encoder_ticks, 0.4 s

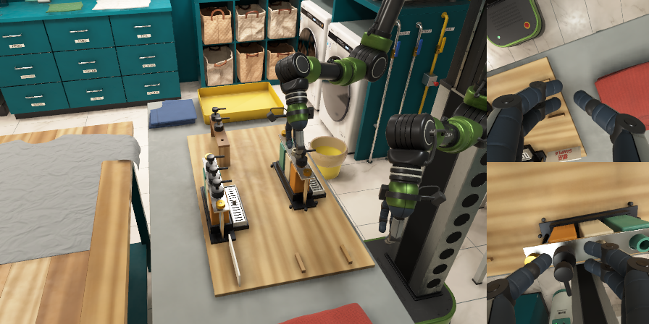R joints -24 15 93 35 -87 125, 510 44 192, -3 0 -100, -9 -100 0, 37, tips 0 -28 145, 12 27 146, -12 27 146. L joints 25 -3 117 -23 -84 -143, 420 423 200, -1 -4 -100, 41 91 -4, 13, tips 0 15 146, 12 -15 147, -12 -15 146. Torso joints 838. Base. Camera 856 943 835, -16 -79 -59, -98 21 -1
1772,2216,3107,2444,1056,3468,37,0,-28,145,12,27,146,-12,27,146,2334,2008,3383,1785,1095,420,13,0,15,146,12,-15,147,-12,-15,146,838,0,0,2048

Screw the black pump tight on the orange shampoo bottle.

1830,2170,3170,2463,1010,3433,37,0,-27,145,12,27,146,-12,26,146,2335,2007,3384,1786,1095,419,13,0,16,146,12,-15,147,-12,-15,147,838,0,0,2048
